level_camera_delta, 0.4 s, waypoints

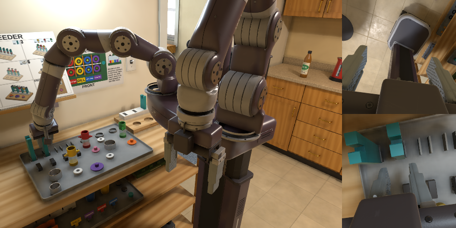R -530 558 875, -31 88 36, 75 -1 67, 31. L 51 324 396, 1 100 0, -79 0 61, 94. Base. Camera 1538, 1 42 91, 100 -3 0

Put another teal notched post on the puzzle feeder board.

R464548542499499500500 L499500500 B500500500
